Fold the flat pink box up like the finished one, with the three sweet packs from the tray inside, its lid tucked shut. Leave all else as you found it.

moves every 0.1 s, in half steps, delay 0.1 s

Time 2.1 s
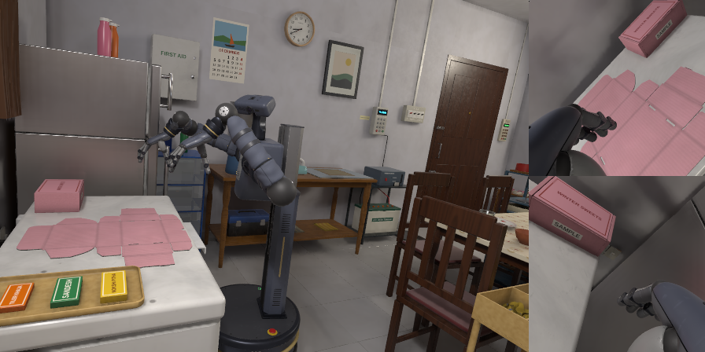C511 R385567624500600500401500484096t515488623i521606624m504606625r487607622l472604602e404532708 L443555531500600500599500516096t515512623i521394624m504394625r487393622l472396602e520562514

hold
B498500504
B493500513
B486500526
B479499538
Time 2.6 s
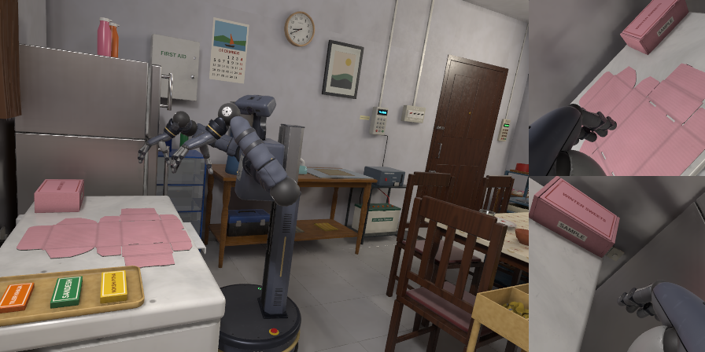C511 R387568621500600500402500481096t515488623i521606624m504606625r487607622l472604602e404532707 L447555530501600500598499519096t515512623i521394624m504394625r487393622l472396602e524562514

R508496497 L509498499 B473499549
B468498558
B464498565
L503500501 B461497570
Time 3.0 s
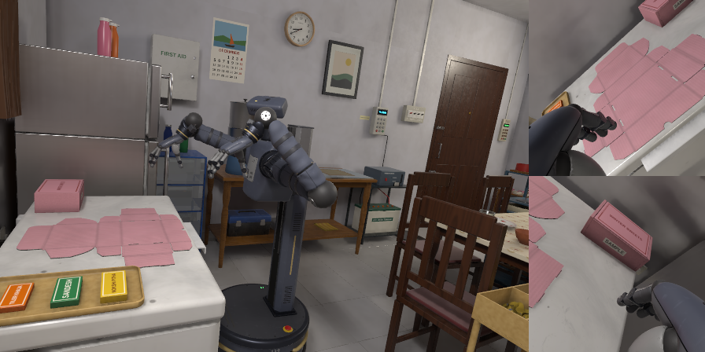C511 R407568604500600500406500465096t515488623i521606624m504606625r487607622l472604602e408532693 L481555525500600500594500535096t515512623i521394624m504394625r487393622l472396602e555562520

B460497573
R502500499 L503498501 B459497573
R500500500 L501498502 B459497571
B461497569
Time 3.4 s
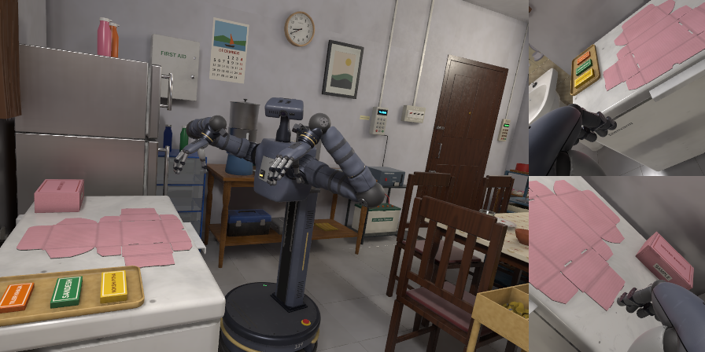C511 R438568587500600500416500445096t515488623i521606624m504606625r487607622l472604602e419532674 L529555526500600500584500555096t515512623i521394624m504394625r487393622l472396602e600562539

B465498564
B469498555
B474498547
R496502500 L494500499 B480499536
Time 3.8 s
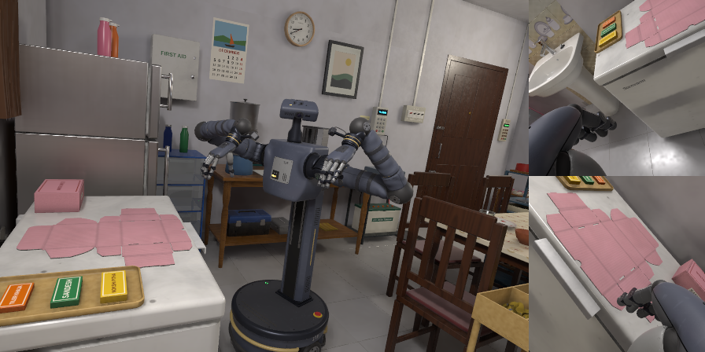C511 R467567579500600500429500430096t515488623i521606624m504606625r487607622l472604602e432532660 L567555537500600500572500570096t515512623i521394624m504394625r487393622l472396602e637562564

L494500499 B486499523
B493499512
R494502502 L493500500 B500499506
B506499509
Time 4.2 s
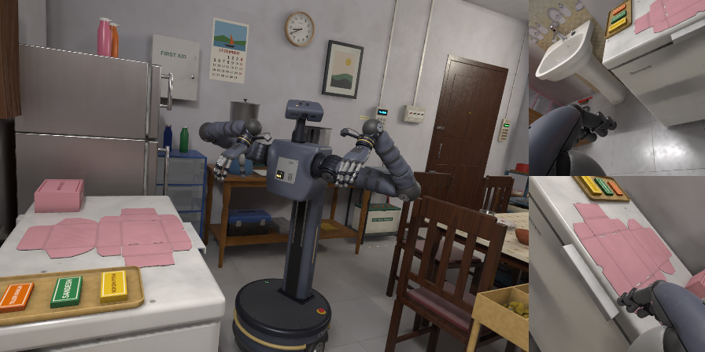C511 R476567578500600500433500426096t515488623i521606624m504606625r487607622l472604602e438532655 L579555542500600500567500574096t515512623i521394624m504394625r487393622l472396602e650562576

B510500518
R501500497 B515500528
B520500535
R501500497 L503502498 B525501542
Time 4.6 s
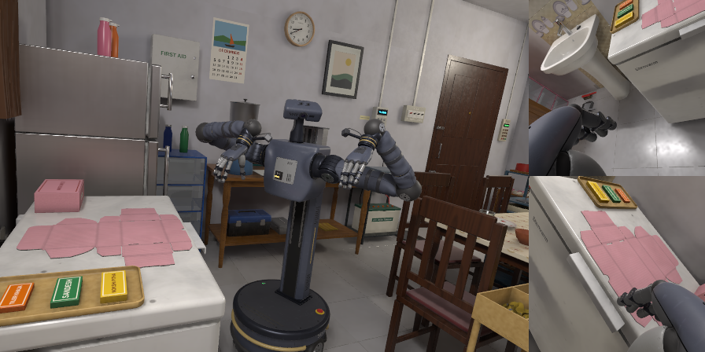C511 R478567570500600500437500422096t515488623i521606624m504606625r487607622l472604602e436532648 L582555539500600500563500578096t515512623i521394624m504394625r487393622l472396602e651562576

B529501550
R501502497 B532501556
B536502562
B540503568
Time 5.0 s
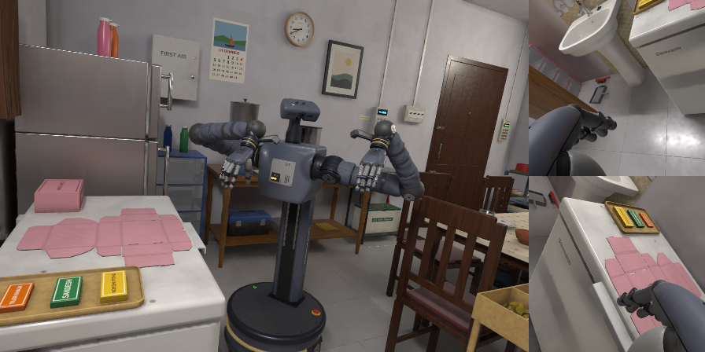C511 R486567549500600500449500414096t515488623i521606624m504606625r487607622l472604602e434532622 L594555534500600500551500586096t515512623i521394624m504394625r487393622l472396602e656562581

R502500499 L502500499 B543503572
B545503574
B547504578
B549504581
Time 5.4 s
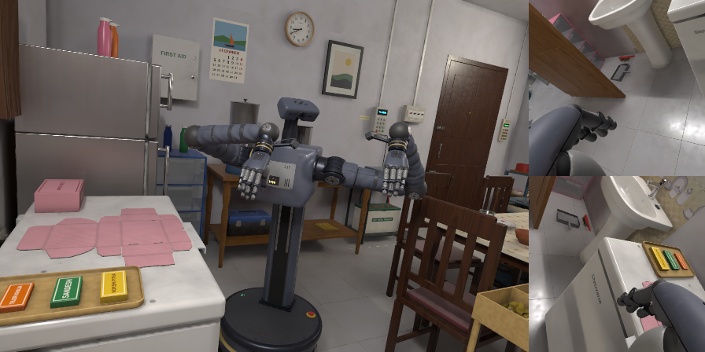C511 R504568522500600500469500405096t515488623i521606624m504606625r487607622l472604602e437532582 L613555531500600500531500595096t515512623i521394624m504394625r487393622l472396602e663562590

B550504581
R502500499 B550505581
B550505582
B550505579
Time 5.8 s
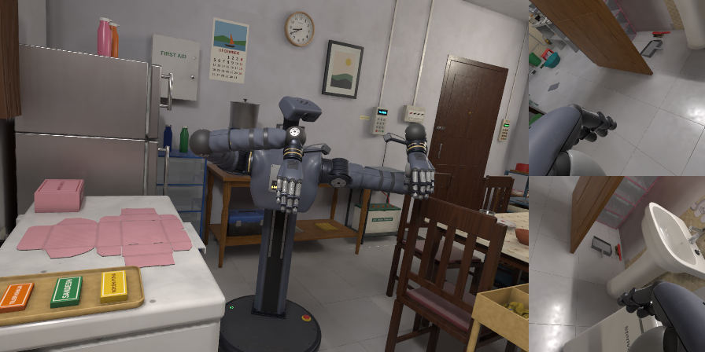C511 R533568496500600500494500400096t515488623i521606624m504606625r487607622l472604602e452532538 L635555532500600500506500600096t515512623i521394624m504394625r487393622l472396602e669562602

B549504576
B548504574
B546504572
B543504569
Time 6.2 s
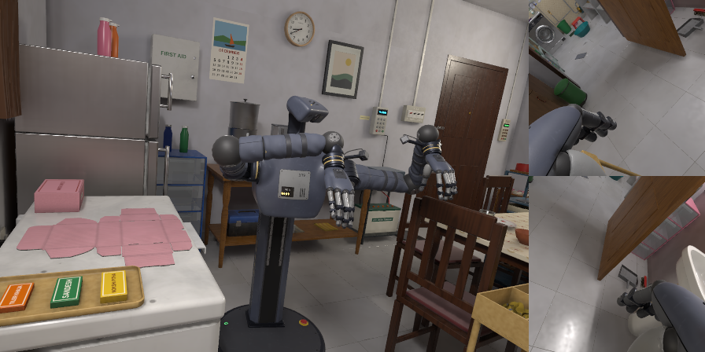C511 R564568478500600500518500402096t515488623i521606624m504606625r487607622l472604602e476532499 L655555538500600500482500598096t515512623i521394624m504394625r487393622l472396602e671562614

B540504563
B537503557
B534503550
B530502545
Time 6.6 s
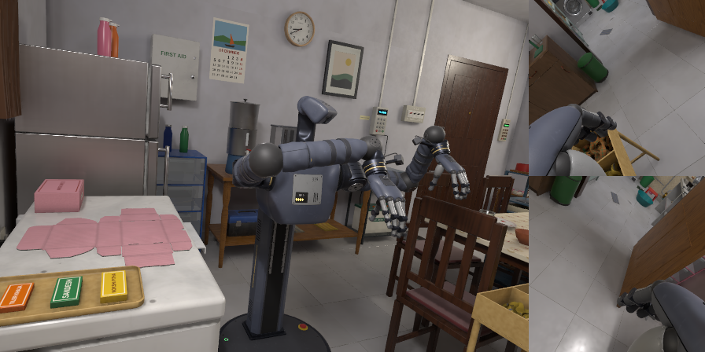C511 R593568470500600500538500407096t515488623i521606624m504606625r487607622l472604602e504532472 L671555547500600500463500593096t515512623i521394624m504394625r487393622l472396602e671562625

B526502539
R498498501 L498500501 B521502532
B516502525
R496498500 L497498499 B511501517
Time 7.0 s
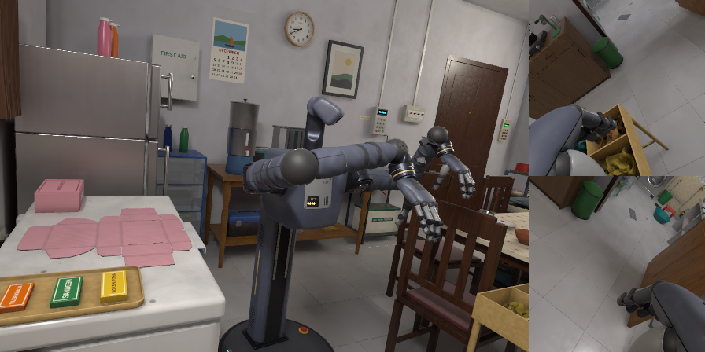C511 R611568467500600500548500413096t515488623i521606624m504606625r487607622l472604602e524532457 L679555553500600500452500588096t515512623i521394624m504394625r487393622l472396602e669562631

L496498498 B507501510
hold
R497500499
hold
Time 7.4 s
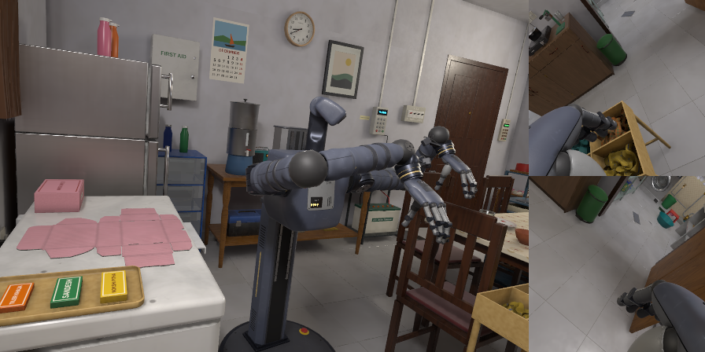C511 R614567466500600500550500414096t515488623i521606624m504606625r487607622l472604602e529532454 L680555553500600500450500587096t515512623i521394624m504394625r487393622l472396602e669562631

hold
hold
hold
hold
